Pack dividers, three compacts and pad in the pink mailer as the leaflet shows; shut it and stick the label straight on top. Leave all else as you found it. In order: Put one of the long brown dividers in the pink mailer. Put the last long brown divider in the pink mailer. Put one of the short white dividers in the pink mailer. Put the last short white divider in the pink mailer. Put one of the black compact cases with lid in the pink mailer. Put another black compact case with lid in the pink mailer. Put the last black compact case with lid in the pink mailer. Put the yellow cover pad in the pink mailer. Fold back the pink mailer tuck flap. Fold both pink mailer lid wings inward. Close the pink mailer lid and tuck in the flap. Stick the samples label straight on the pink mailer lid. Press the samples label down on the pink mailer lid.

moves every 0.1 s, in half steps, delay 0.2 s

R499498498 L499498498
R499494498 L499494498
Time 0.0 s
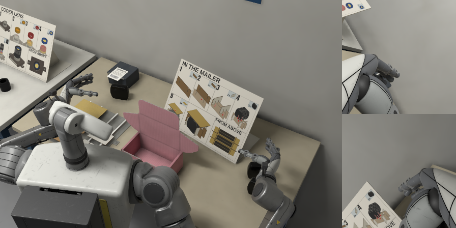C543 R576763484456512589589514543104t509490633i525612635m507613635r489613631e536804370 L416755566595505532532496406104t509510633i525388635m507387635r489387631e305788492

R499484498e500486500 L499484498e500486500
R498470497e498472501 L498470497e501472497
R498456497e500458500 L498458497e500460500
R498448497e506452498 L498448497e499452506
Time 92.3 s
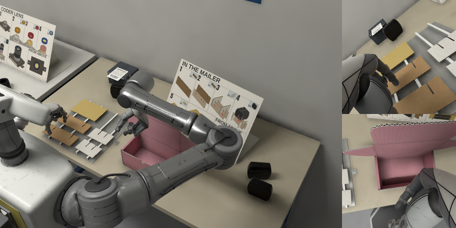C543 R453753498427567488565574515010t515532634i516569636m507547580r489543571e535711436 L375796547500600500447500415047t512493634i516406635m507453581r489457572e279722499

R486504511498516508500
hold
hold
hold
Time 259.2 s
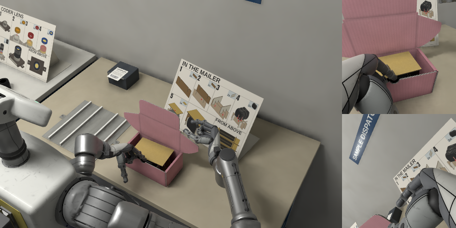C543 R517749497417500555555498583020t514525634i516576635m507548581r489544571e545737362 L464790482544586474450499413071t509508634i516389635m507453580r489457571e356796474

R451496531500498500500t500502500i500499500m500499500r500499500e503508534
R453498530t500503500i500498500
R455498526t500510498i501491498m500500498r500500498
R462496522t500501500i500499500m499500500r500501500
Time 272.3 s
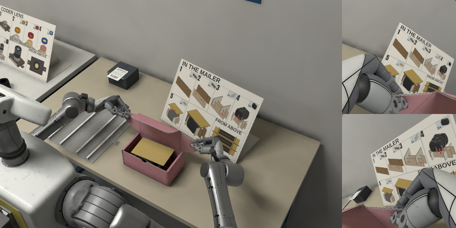C543 R521773497421537549553500585000t517543634i518556635m507547576r489543568e535756363 L455773538579537451447500415000t517457634i518444635m507453573r489457565e335787490

Rt503529486m500500497r500501497 Lt504468485m500499497r500499498e436428571
Rt503529486m500500497r500501497 Lt503469485e444424569
Rt503529486m500500497r500501497 Lt503469485r500498499e455422564
Rt503529486m500501497 Lt503469485m500499499e467424559
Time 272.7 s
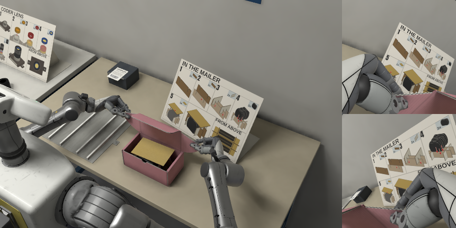C543 R521773497421537549553500585000t517543634i518555635m507547572r489544564e535756363 L455773538579538451447500415000t517457634i518444636m507453569r489455561e326778499

Rt503529486r500501499 Lt503469485e475428554
Rt503529486r500502499 Lt503469485e482436547
Rt503529486 Lt503469485e490442540
Rt503529486 Lt503469485e495450534
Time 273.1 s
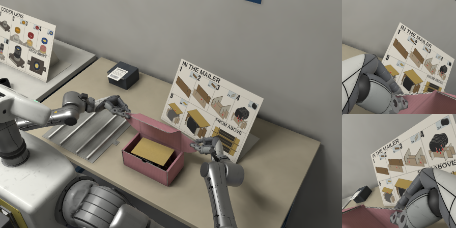C543 R521773497421537549553500585000t517543634i518555635m507548568r489545561e535756362 L455773538579537451447500415000t517457634i518444636m507451568r489453560e318763511

Rt503529486 Lt503469485e499456529
Rt503529486 Lt503469485e502462525
Rt503529486 Lt503469485e504468521
Rt503529486 Lt503468485
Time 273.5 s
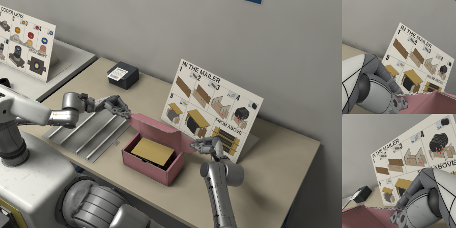C543 R521773497421537549553500585000t517543634i518555635m507548568r489547560e535756363 L455773538579537451447500415000t517457634i518444636m507451568r489453560e316753517

Rt503529486 Lt503469485e505478516
Rt503529486 Lt503469485
Rt503529486 Lt503469485e507480515
Rt503529486 Lt503469485
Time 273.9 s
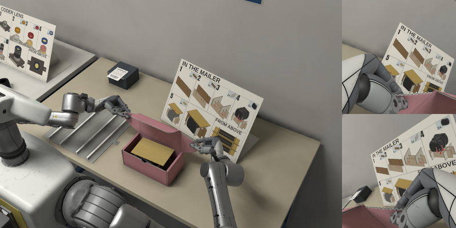C543 R521773497421537549553500585000t517543634i518555635m507548568r489547560e535756363 L455773538579537451448500415000t517457634i518444636m507451568r489453560e316748520

Rt503530486 Lt503468485
R497498495500508500500t503530486 L497498495500494500500t503469485e500500500
R492498491500518500500t503529486 L494498490500482500500t503469485e495512492
R483498485500532500500t503530486e429588479 L491498482500468500500t503469485e490532478
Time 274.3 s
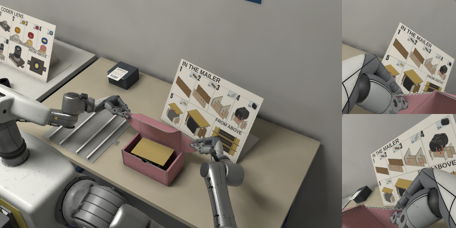C543 R521773497421537549553500585000t517543634i518555635m507548568r489547560e535756362 L455773538579537451447500415000t517457634i518444636m507451568r489453560e317746522

R478498481502546499500t503530486e371642487 L489498476500454500500t503469485e495552465
R475498480502556499500t503529486e326662509 L489498471502444499500t503469485e509566461
R474498481503562501500t503529486e301650537 L491500468502440499500t503469485
R473500484501566502500t503529486e290626560 L497500469500438500500t502469485
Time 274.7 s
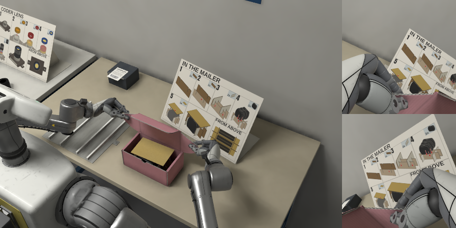C543 R520773495434538564570500572000t517543634i518555635m507548568r489547560e522772358 L453773537587538469467500406000t517457634i518444636m507451568r489453560e314751518

R474500486501566502500t503529486e291594574 L501500468499436498500t502469485
R472500489501566502500t503529486e318558571 L505500466500436500500t502469485
R470500490500564500500t503529486e352530561 L506500465500434500500t502469485
R466500491500558500500t503529486e383514551 L508500464500440500500t502469485
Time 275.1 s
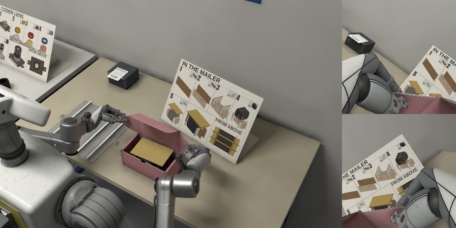C543 R516773492468538587594500534000t517543633i518556635m507548568r489547560e481797367 L452773532592537510510500401000t517456634i518444636m507451568r489453560e323768509

R463500490500548500500t503529486e405506541 L510500460500450500500t502469485
R451498498502532499500t503529486e442502525 L520498454500468500500t502469485i507533483
R436498507t503529486e485500507 L535498442t502469485
R432504512501504502500t503528486e511500495 L540504444499496503500t502470485i507533482
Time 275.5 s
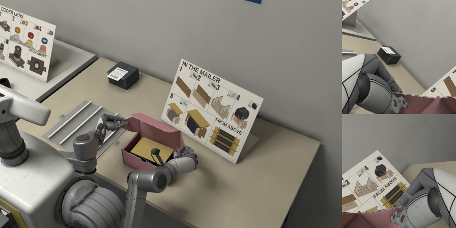C543 R511773490505538592600500494000t517543633i518556635m507548568r489547560e455801377 L452773527581537545549500413000t517456634i518444636m507451567r489453560e346784496

R441510511t503528486e521500492 L537510450t502469485
R453520501t503529486e528500480 L523522457t502469485e521520463
R463532490t502528487e536500463 L507534462t501471486i507536481e496528448
R474540486t502527487i507466482e530498455 L500540469t501471486e477530441
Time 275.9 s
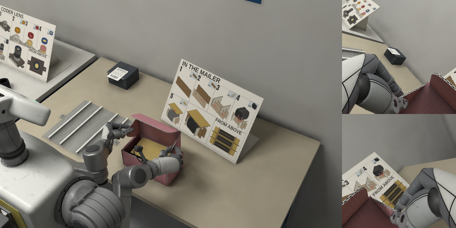C543 R500773491513537592599500486000t517543633i518558636m507548568r489547560e454801376 L458773517577537552556501417000t518456634i517441637m507451567r489453560e358789490

R483542485498492501500t502527487 L497544476498508501500t501471486e468526442
R490540488498488501500t502528487 L495542484497512499500t501471486e461520449
R498538489499484503500t502528487 L490538492497516499500t501471486i507538480e453510471
R502534492498484504500t502528487 L491534496497516502500t501471486
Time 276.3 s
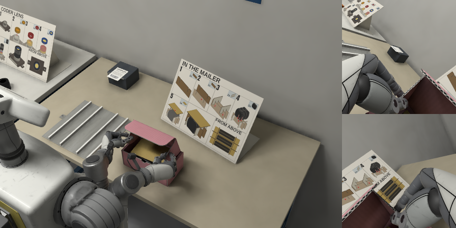C543 R496779487514537592599499485000t517543633i518559636m507548568r489547560e458801368 L457779512577537553556501417000t518456634i518439637m507451567r489453560e356794478

R504534491497484502500t502529486 L492534498497516502500t501471486
R501528494t502529486 L494528499497514502500t501470486
R500516500498492501500t502529486 Lt501469486
Rt502529486 Lt501469486
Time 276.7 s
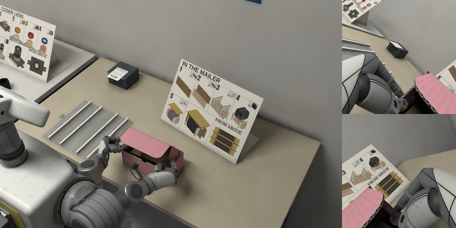C543 R496786485507537593600499493000t517542634i518558636m507548568r489547560e462800360 L454786511580537548551501414000t517457634i518441637m507451567r489453560e347796474

Rt502530486 Lt501469486
R497506502498496504500t502530486 Lt501468485
R495506503498502504500t501524490i505474487 Lt501468485
R492504503498512504500t501520492i504478490e485504521 Lt501469485
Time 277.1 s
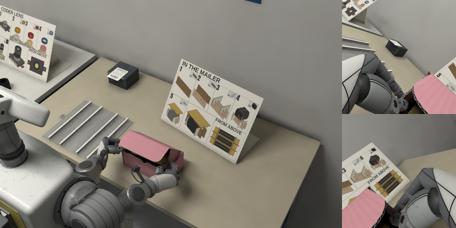C543 R497787484506537593600499494000t517542634i518557636m507548568r489547560e463799358 L453787511581537546549501413000t517458634i518442636m507451567r489453560e345795475

R489504505497524502500t500517494i503481492e489506535 Lt501469486
R489504505498534501500t500515495i503483493e496508550 Lt501469486
R489504505498536501500t500513496i501485494e502508556 Lt501468485
R492502505498530501500t500511496i499486494e505506553 Lt501468485
